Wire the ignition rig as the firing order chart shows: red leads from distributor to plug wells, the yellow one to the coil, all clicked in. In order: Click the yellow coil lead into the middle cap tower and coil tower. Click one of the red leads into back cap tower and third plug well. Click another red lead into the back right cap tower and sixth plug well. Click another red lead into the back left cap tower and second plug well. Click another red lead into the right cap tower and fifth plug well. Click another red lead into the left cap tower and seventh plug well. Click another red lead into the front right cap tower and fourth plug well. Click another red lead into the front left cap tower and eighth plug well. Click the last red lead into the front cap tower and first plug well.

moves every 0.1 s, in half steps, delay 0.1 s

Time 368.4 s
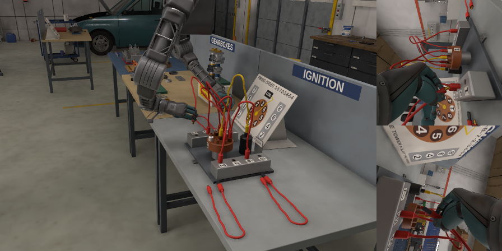C523 R545631614456518412584473453010t517535624i521561625m504560625r487556622e495579727 L510638600577547543439532573010t515464624i521439625m504439625r488444622e469568529

R511500488502496520500 L524496458529524486500
R513502487504496520500 L529494459529524486500
R515506489506496519500 L534492462529524486500
R518506492506496519500 L538490462530526488500
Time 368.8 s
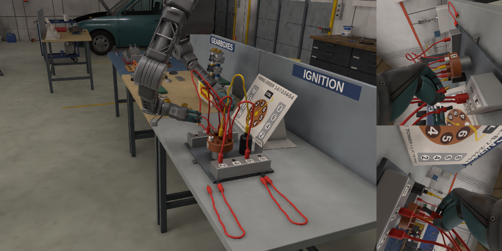C523 R547631611457514411588487455010t517536624i521561625m504560625r487556622e497580726 L516636591587531538455520587010t515464624i521439625m504439625r488444622e470567528

R521510493506498517500 L542488461530526488500
R525512494506498513500e522502491 L546486462530524488500
R528516495505500509500e515506480 L551484464527522487500
R528518497e513508477 L555484467524520490500
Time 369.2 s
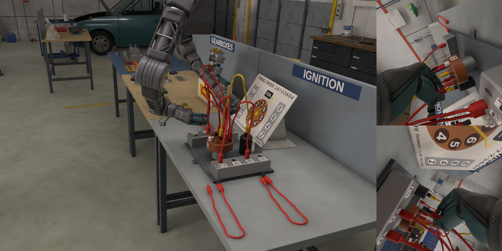C523 R552633610457512411590499456010t517536624i521561625m504560625r487556622e501580724 L527633582595515526473502596010t516464624i521439625m504439625r488444622e472567526

R529518499e516506478 L550484473515514493500
R528518501e517504480 L544484479508508498500
R517512501t500514495i499489497e511502488 L528488489
R506504500500498500500i499490497
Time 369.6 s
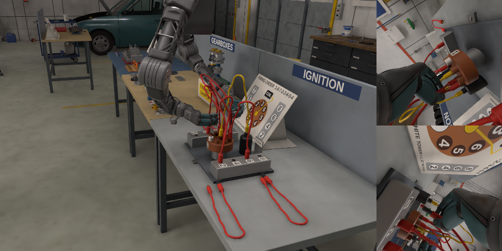C523 R557637610456512411590500456010t517536624i521561625m504560625r487556622e504581720 L535630578597510521480495598010t516464624i521438625m504439625r488444622e474566524

hold
Rr500499500
Ri500489497
hold
